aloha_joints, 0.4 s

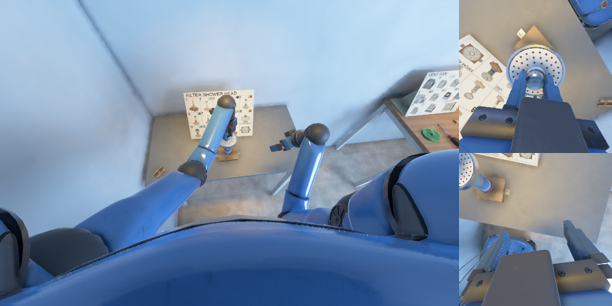R joints 22 1 129 18 -109 -33, 458 -299 275, 41 15 -90, 34 -94 0, 94. L joints -28 38 65 0 -103 -115, 582 -56 210, 0 0 -100, -59 81 0, 31. Torso joints 797. Base. Camera 96 -8 905, 48 -6 -88, -12 -99 0
[-0.494, 0.666, 1.130, 0.005, -1.796, -2.015, 0.33, 0.388, 0.014, 2.259, 0.317, -1.910, -0.576, 1.00, 0.797, 0.000, 0.000, 0.000]

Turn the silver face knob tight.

[-0.496, 0.660, 1.139, 0.001, -1.796, -2.835, 0.49, 0.389, 0.013, 2.260, 0.317, -1.910, -0.576, 1.00, 0.797, 0.000, 0.000, 0.000]
